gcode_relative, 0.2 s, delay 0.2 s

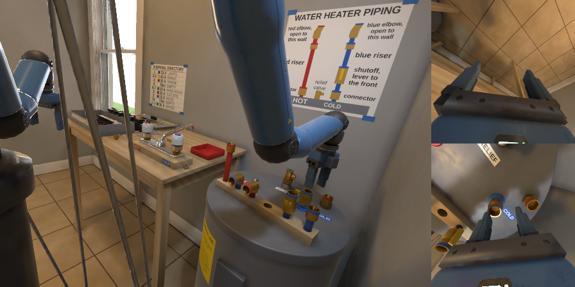R 431 -594 100, -1 0 -100, 45 -90 0, 52. L 475 430 160, 10 6 -99, 0 100 6, 94. Camera -224 -239 387, 96 3 -28, 7 -99 13

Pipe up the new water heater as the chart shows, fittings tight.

T1 G91 G1 X3.1 Y-9.4 Z-1.6 A0.0 B0.0 C21.2 S51.8
T2 G91 G1 X-0.1 Y0.1 Z0.0
